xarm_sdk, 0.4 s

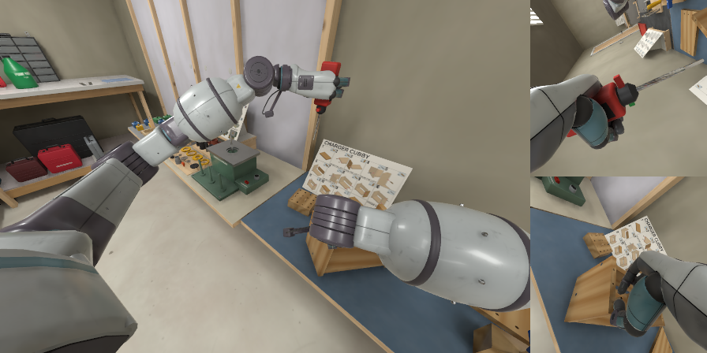R 584 55 977, 16 -28 -95, 93 36 5, 3, tips 24 41 134, 27 75 135, 9 54 89. L 817 176 1349, 93 -35 -10, 34 94 -11, 0, tips 13 -56 140, 27 -38 131, 8 -44 97. Base. Head 33 36. Camera 194 48 1449, 68 44 -59, 54 -84 0
right.set_servo_cartesian([584.5, 54.6, 976.7, 177.0, 18.6, 109.9])
right.set_gripper_position(22)
right.move_thumb(24.4, 40.8, 133.5)
right.move_index(27.1, 74.9, 135.4)
right.move_middle(8.9, 53.7, 89.2)
left.set_servo_cartesian([816.8, 175.7, 1348.7, -132.9, 81.3, -153.0])
left.set_gripper_position(0)
left.move_thumb(13.1, -56.3, 140.5)
left.move_index(27.4, -38.1, 130.9)
left.move_middle(8.0, -43.8, 97.3)
base.move(0.0, 0.0, 0.0)
head.move(32.7, 36.3)

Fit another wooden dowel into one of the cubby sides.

right.set_servo_cartesian([584.3, 54.0, 981.0, 179.7, 5.1, 110.5])
right.set_gripper_position(18)
right.move_thumb(24.4, 41.6, 133.5)
right.move_index(27.2, 75.1, 135.4)
right.move_middle(8.9, 54.8, 92.3)
left.set_servo_cartesian([816.4, 175.2, 1349.1, -134.9, 81.0, -155.0])
left.move_thumb(17.4, -74.9, 132.8)
left.move_index(26.8, -34.6, 127.8)
left.move_middle(8.5, -38.5, 92.6)
base.move(-0.1, 0.1, 0.0)
head.move(32.6, 36.3)
